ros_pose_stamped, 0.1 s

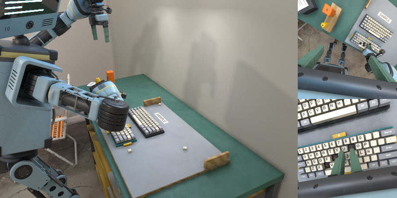R 344 -283 928, 30 -9 -95, -30 -95 0, 14. L 426 -70 1316, 0 0 -100, 0 -100 0, 110. Base. Camera -163 -1144 1516, 58 70 -43, 75 -66 -5
right_pose: {position: {x: 0.3437, y: -0.2829, z: 0.9284}, orientation: {x: 0.976, y: -0.152, z: 0.155, w: 0.022}}
right_gripper: {position: 0.0137}
left_pose: {position: {x: 0.4262, y: -0.0701, z: 1.3161}, orientation: {x: 1.000, y: 0.001, z: 0.000, w: 0.001}}
left_gripper: {position: 0.1100}
base: {forward: 0.0000, left: 0.0000, turn_left: 0.000}

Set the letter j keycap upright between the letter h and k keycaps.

right_pose: {position: {x: 0.3442, y: -0.2816, z: 0.9284}, orientation: {x: 0.976, y: -0.151, z: 0.155, w: 0.022}}
right_gripper: {position: 0.0089}
left_pose: {position: {x: 0.4263, y: -0.0700, z: 1.3159}, orientation: {x: 1.000, y: 0.001, z: 0.000, w: 0.001}}
